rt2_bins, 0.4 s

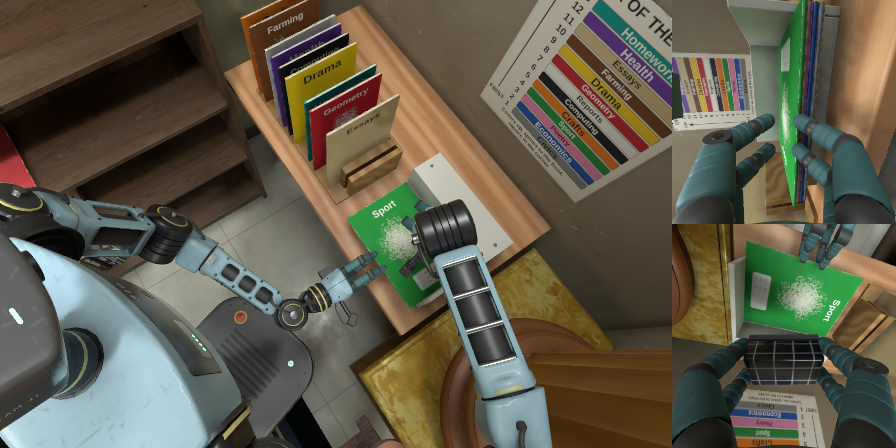R 537 -203 1015, 34 0 -94, 2 100 0, 67, tips 19 -42 132, 19 42 132, -19 41 132, -19 -42 132. L 460 -146 830, 94 -30 -15, -15 5 -99, 18, tips 19 17 131, 19 -17 131, -19 -17 131, -19 17 131. Base. Camera 239 -181 1724, 25 18 -95, 65 -76 3

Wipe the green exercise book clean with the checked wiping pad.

0 128 128 128 128 128 128 135 128 128 128 128 128 128 128 128 128 128 128 128 129 127 128 128 128 128 213 128 128 128 128 128 128 128 128 128 128 128 128 128 128 128
